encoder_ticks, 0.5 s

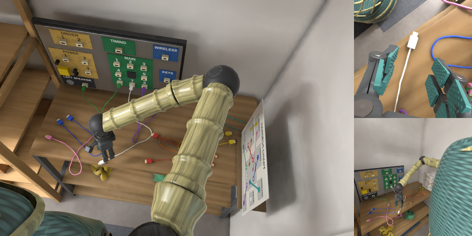R joints 93 37 55 120 -104 -57 -24, 557 -85 836, -3 6 -100, 94 34 0, 55. Torso joints 761. Camera 33 -214 1954, 49 -17 -85, -21 -98 8
3101,2466,2675,3413,862,1398,1775,55,761

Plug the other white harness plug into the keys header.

3063,2458,2660,3399,810,1426,1808,28,761
